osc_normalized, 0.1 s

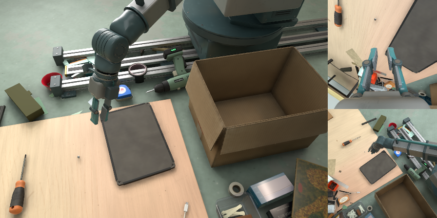R 600 425 185, 31 25 -92, -79 -47 -40, 22. Base. Camera 513 907 785, -14 -61 -78, -98 22 1

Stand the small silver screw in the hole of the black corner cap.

[0.086, -0.005, -0.092, -0.084, -0.051, 0.188, 0.55, 0.000, 0.000, 0.000]
